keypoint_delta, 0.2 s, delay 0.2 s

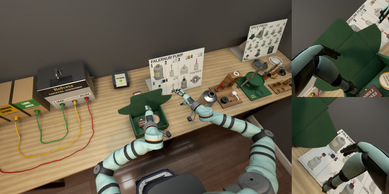R 250 777 461, -36 77 53, -43 -64 64, 81, tips 13 -11 103, 18 89 104, 3 90 105. L 50 712 304, -2 91 41, 20 41 -89, 81, tips 13 11 103, 18 -89 104, 3 -90 105. Base. Camera 1797, 4 86 51, 100 -5 0

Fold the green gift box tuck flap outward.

R500500500t500500501i500499500m500500500 L498483485495483577514439541t500501501i500500500m500500500 B500500500
